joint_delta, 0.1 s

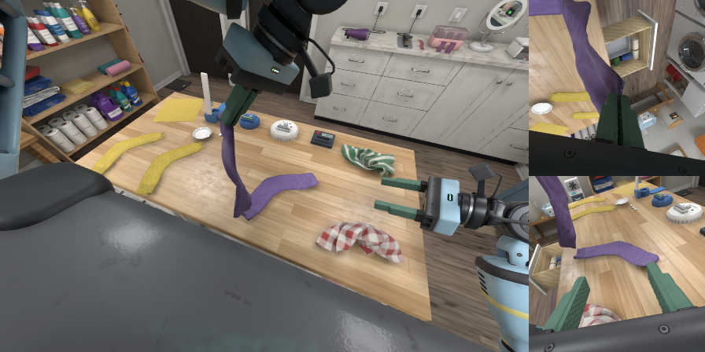R joints 37 28 -7 110 -88 79 -48, 464 -143 1017, 17 92 -34, 98 -18 -2, 68. L joints 149 22 -115 101 130 -113 129, 373 186 1195, -28 50 -82, -81 33 48, 2. Torso joints 471. Base. Head 22 52. Camera 139 28 1384, 57 23 -79, 38 -93 0

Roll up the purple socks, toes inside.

R499500500499500500499500 L483483488466525476492498
